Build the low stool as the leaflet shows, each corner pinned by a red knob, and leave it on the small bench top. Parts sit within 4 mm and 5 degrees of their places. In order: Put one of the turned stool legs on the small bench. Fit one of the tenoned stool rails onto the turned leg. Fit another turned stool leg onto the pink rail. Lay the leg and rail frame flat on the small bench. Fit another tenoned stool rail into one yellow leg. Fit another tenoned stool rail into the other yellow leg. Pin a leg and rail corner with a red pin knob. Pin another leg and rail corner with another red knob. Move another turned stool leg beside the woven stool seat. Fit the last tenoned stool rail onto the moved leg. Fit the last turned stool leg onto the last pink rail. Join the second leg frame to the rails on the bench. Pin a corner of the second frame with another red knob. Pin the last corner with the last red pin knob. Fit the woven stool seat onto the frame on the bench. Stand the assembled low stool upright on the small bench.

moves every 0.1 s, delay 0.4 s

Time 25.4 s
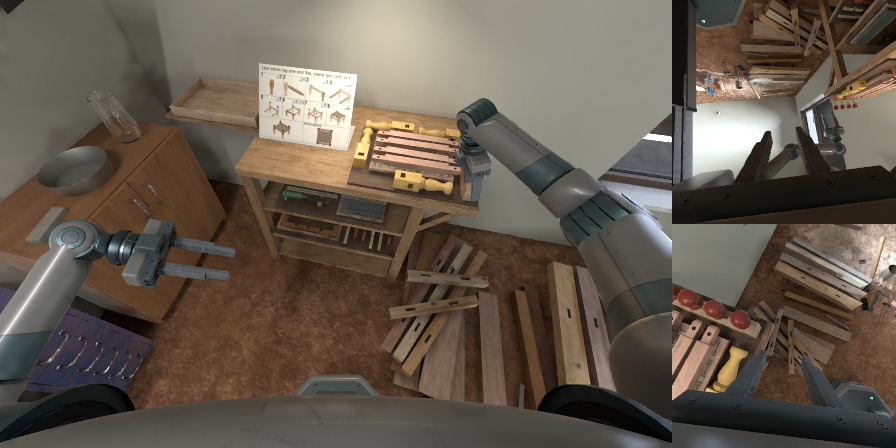C555 R608656397534594500500500400064e616593316 L444630319594534499501500600044e359622242 E500554

B506539468
B504527477
B502514488
B502504497
B505500500
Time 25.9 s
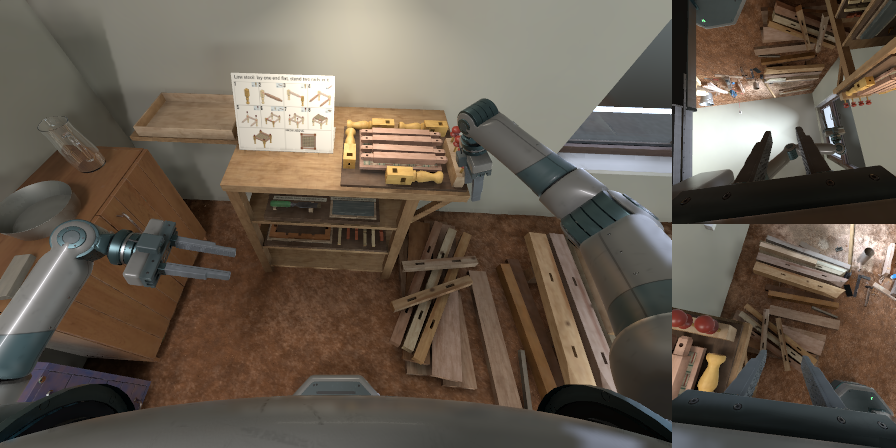C555 R609656396534594500500500400064e618593316 L445630319594534499501500600044e361622240 E500554

B511500500
B518501500
B524502500
B529503500
B534504500
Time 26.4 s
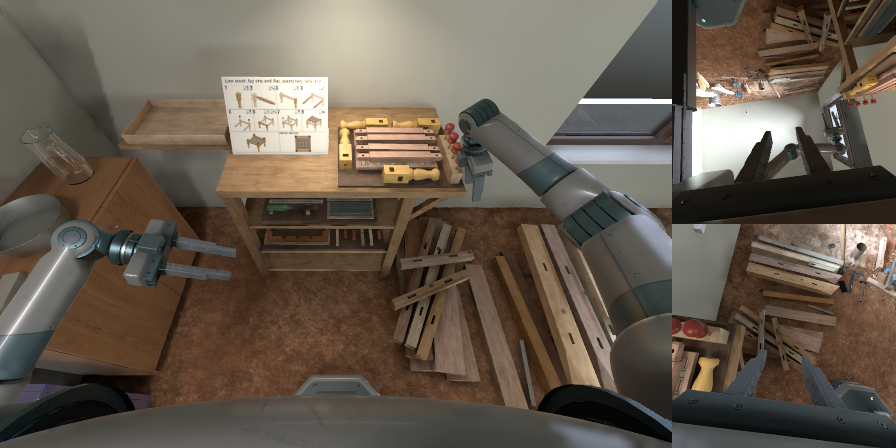C555 R609656397534594500500500400064e617593319 L445630319594535499501500600044e361623240 E500554

B539504500
B543503500
B546503500
B549504500
B553505500
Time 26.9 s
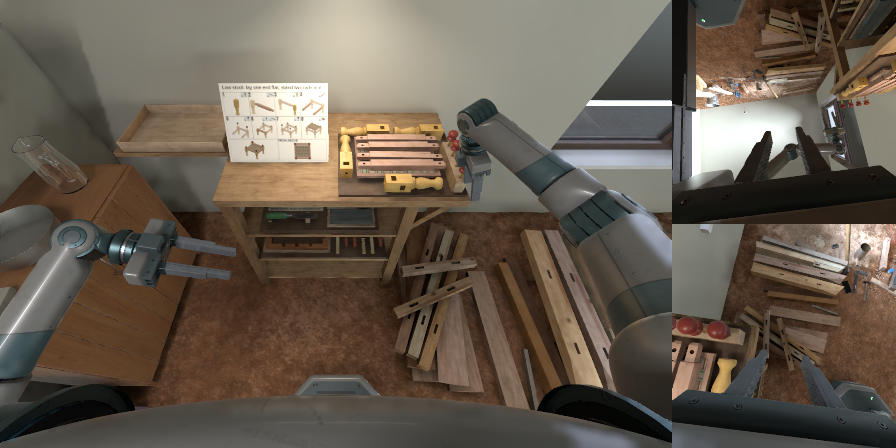C555 R608656397534594500500500400064e617593320 L445630320594534499501500600044e362622241 E500554

B555505500
B556505500
B557505500
B557505500
B557504500
